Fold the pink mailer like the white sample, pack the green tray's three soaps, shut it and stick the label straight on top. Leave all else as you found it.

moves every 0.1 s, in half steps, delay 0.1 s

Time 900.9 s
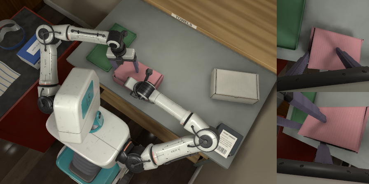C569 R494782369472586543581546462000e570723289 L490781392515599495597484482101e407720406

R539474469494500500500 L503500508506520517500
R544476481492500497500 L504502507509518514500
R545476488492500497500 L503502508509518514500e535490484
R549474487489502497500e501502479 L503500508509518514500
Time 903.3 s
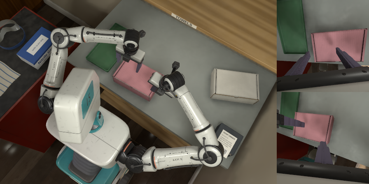C569 R522766359476593526582534454000e572726278 L491771394490599506588512454099e424714397

hold
hold
B499500499
B492500490
B478501473
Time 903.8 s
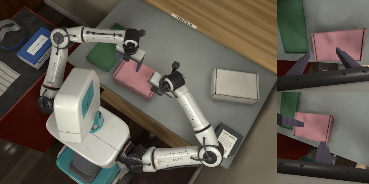C569 R522766358476593526582534453000e571726276 L492771394490599506588512453099e424714396

B464501455
L500496494 B455502444
R501498496 B453502442
B458502447
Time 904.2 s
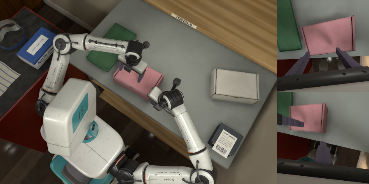C569 R521766334480593530574534443000e556726242 L495771374490599508580512442099e430714384

B469502460
R501502504 B484501479
R500502506 L500504506
R500502506
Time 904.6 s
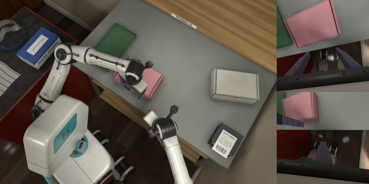C569 R517765317483593532568534435000e546726226 L496771359492599509574512434099e431714378

hold
hold
hold
hold
